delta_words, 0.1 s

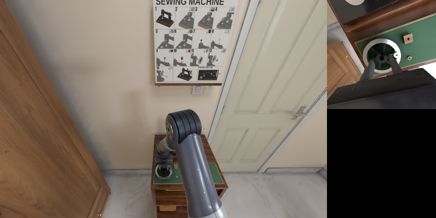R 2 750 427, 0 100 0, 100 0 -3, 43. Base. Head 0 32. Camera 810, 0 53 85, 100 0 0

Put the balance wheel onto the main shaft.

R down 4
